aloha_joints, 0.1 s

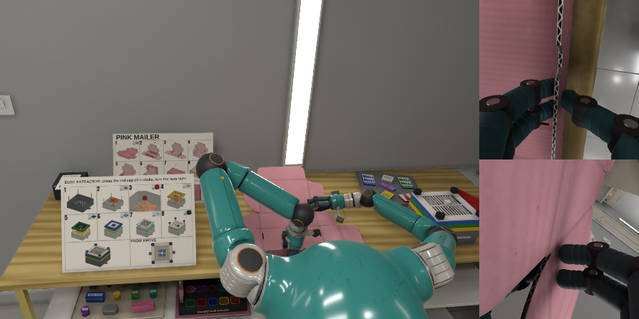R joints 72 60 -39 84 135 -47 -110, 620 -91 67, 21 94 -28, -55 35 76, 1, tips 0 -12 129, 12 8 130, -12 5 129. L joints 138 47 -97 136 78 -76 121, 385 35 52, 35 0 -94, -94 1 -35, 0, tips 0 8 144, 12 -6 146, -12 -6 146. Torso joints 345. Base. Camera -580 338 944, 87 -11 -48, -11 -99 3
[2.415, 0.819, -1.694, 2.378, 1.367, -1.320, 2.103, 0.00, 0.000, 0.008, 0.144, 0.012, -0.006, 0.146, -0.012, -0.006, 0.146, 1.260, 1.042, -0.683, 1.464, 2.348, -0.821, -1.919, 0.01, 0.000, -0.012, 0.129, 0.012, 0.008, 0.130, -0.012, 0.005, 0.129, 0.345, 0.000, 0.000, 0.000]

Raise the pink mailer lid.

[2.387, 0.767, -1.733, 2.405, 1.261, -1.344, 2.199, 0.00, 0.000, -0.007, 0.136, 0.012, 0.007, 0.140, -0.012, 0.007, 0.140, 1.206, 1.029, -0.638, 1.490, 2.357, -0.826, -2.070, 0.00, 0.000, -0.002, 0.123, 0.012, -0.002, 0.125, -0.012, 0.000, 0.126, 0.345, 0.000, 0.000, 0.000]
